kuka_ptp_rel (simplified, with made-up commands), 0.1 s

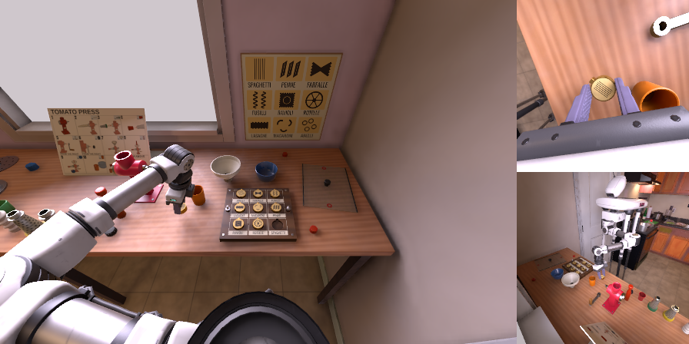R joints -83 93 93 110 103 93 -116, 656 283 67, 0 27 -96, 100 -2 -1, 38. Torso joints 673. Base. Head 0 43. Camera 253 0 609, 73 0 -68, 0 -100 0

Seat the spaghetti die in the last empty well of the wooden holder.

PTP_REL {A1 -0.70, A2 0.40, A3 -0.19, A4 3.32, A5 -0.05, A6 -0.71, A7 3.80}
GRIP(27.5)
